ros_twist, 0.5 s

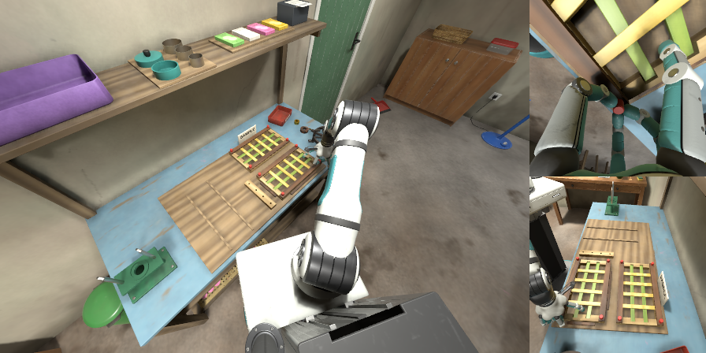R 597 -329 49, 0 0 -100, 48 -88 0, 14, tips 0 -15 132, 89 -29 145, 9 12 132, -8 12 132, -89 -29 145. Base. Camera 13 165 881, 56 -16 -82, -27 -96 0

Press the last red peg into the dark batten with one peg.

twist: {linear: {x: 0.000, y: 0.000, z: 0.000}, angular: {x: 0.00, y: 0.00, z: 0.00}}
gripper: {position: 0.026}
thumb: {thumb_x: 0.000, thumb_y: -0.012, thumb_z: 0.003}
index: {index_x: 0.035, index_y: -0.011, index_z: -0.021}
middle: {middle_x: 0.008, middle_y: 0.010, middle_z: 0.002}
ring: {ring_x: -0.006, ring_y: 0.009, ring_z: 0.003}
little: {little_x: -0.031, little_y: -0.011, little_z: -0.019}
cmd_vel: {linear: {x: 0.000, y: 0.000}, angular: {z: 0.000}}
